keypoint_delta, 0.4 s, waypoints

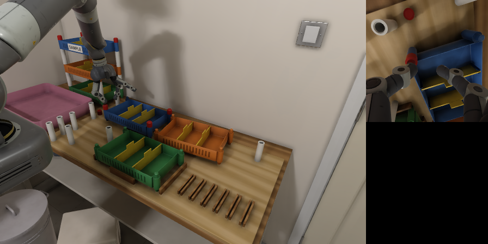R -355 485 1074, 10 99 7, 78 -12 61, 33, tips 0 -29 176, 30 124 157, 0 27 178, -30 125 157. Camera 1422, 1 50 87, 100 -3 0

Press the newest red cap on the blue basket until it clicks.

R500516500504499503497501497t500500500i500500500m500500500r500500500
